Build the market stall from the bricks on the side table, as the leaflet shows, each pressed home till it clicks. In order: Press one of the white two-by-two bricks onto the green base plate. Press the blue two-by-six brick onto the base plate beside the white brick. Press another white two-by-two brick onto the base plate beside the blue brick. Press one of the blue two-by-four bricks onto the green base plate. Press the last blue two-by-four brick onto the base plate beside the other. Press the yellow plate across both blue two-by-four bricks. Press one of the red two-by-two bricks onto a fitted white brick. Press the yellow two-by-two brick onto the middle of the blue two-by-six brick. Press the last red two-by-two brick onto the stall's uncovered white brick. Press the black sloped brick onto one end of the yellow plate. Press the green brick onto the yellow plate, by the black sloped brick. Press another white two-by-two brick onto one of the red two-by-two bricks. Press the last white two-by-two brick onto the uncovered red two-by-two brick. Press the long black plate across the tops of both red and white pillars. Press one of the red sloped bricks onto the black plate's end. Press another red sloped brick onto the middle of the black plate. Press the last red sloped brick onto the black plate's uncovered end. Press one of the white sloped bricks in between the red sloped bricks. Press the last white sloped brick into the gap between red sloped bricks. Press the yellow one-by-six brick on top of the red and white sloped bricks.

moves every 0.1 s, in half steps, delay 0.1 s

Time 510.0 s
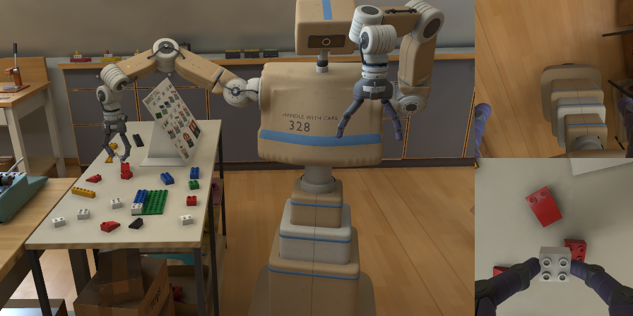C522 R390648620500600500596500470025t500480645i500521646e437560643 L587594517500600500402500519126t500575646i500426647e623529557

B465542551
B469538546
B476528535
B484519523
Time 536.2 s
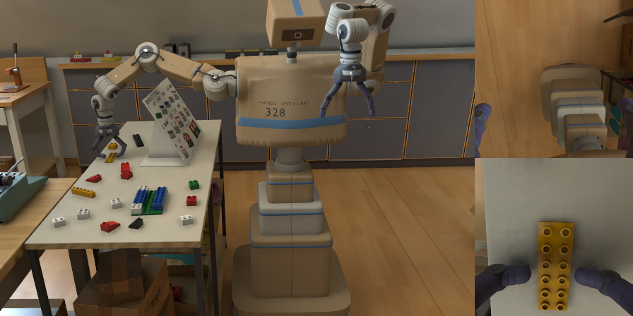C522 R366667667500600500600500503038t500471630i500526630e414567679 L580594566500600500400500501126t500575646i500426647e611529615

R504498501i500495500
Rt500502500i500495500
Rt500499500i500495500
Rt500499499i500498499
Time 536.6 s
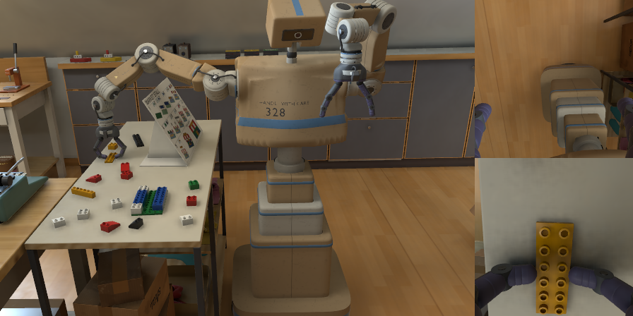C522 R366668667500600500600500503028t500476630i500521631e414568680 L580594566500600500400500501126t500575646i500426647e611529615

Rt500502498i500496497
Ri500497498
Rt500505499i500496499
hold
Ri500496499
Ri500495499
Rt500503499
R501498501
R501494501
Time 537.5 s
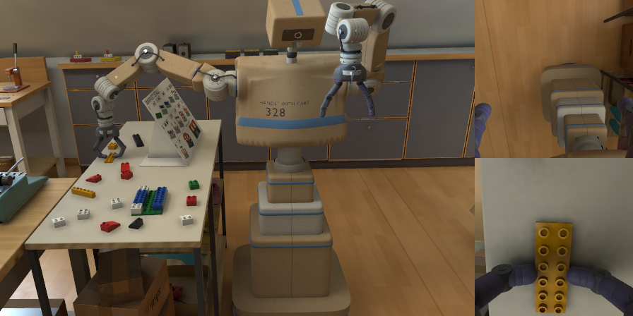C522 R366668667500600500600500503026t500477630i500519630e414568680 L580594566500600500400500501126t500575646i500426647e611529615

R504488498
R517472481
R533456457
R550440429t500504499i500494498
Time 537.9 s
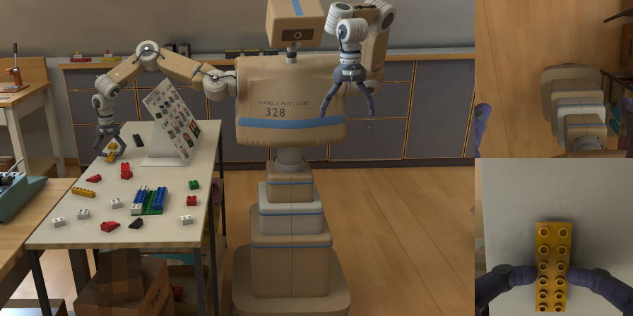C522 R368664664500600500600500503025t500477630i500519631e415565680 L580594566500600500400500501126t500575646i500426647e611529615

R564432407
R571444397
R572464396
R574482394
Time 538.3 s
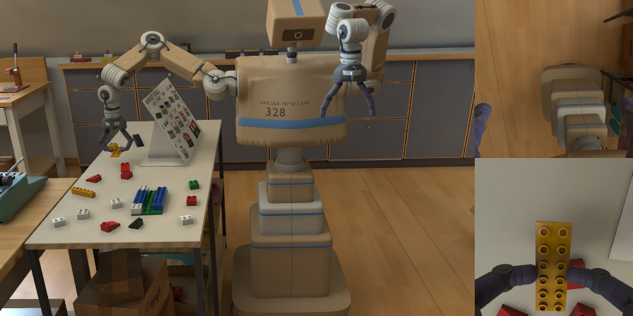C522 R381652644499600501600501503025t500477630i500519631e418557679 L580594566500600500400500501126t500575646i500426647e611529615

R576492394
R576498394
R572498396e476520430
R572496396e483514417
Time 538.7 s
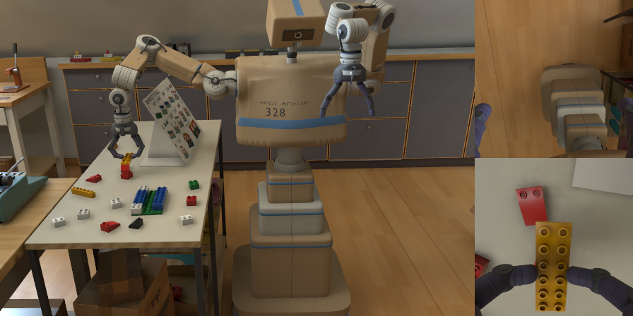C522 R397651620499600501600501503025t500477630i500519631e415559670 L580594566500600500400500501126t500575646i500426647e611529615

R574498394e491506406
R574498394e500502398
R574498394e513494393
R575502393e529484387
